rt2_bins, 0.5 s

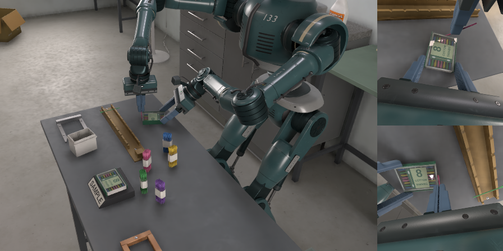R 497 -128 43, -2 -9 -100, 97 -26 0, 0. L 430 -81 20, 67 -30 -68, -39 -92 1, 61. Base. Camera 920 930 734, -42 -71 -56, -87 49 3

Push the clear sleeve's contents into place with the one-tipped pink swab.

0 137 127 136 131 124 119 255 128 128 128 128 128 128 91 128 128 128
